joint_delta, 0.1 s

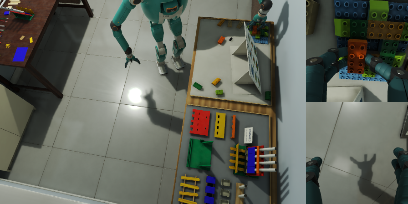R joints 8 44 -59 59 -150 17 132, 73 -418 340, 0 -1 -100, 1 100 -1, 126, tips 0 -75 146, 12 74 147, -12 74 147. L joints 96 95 -101 75 -67 67 55, 463 573 838, -2 -2 -100, 50 87 -3, 25, tips 0 21 145, 12 -21 146, -12 -22 146. Torso joints 425. Base. Camera 1446 -428 2304, -41 4 -91, 31 95 -10

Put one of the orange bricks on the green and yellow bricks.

R500500500500500501500500i500500500m500500500 L495498499499501494499485t500470485i500527488m500526489 B500500500
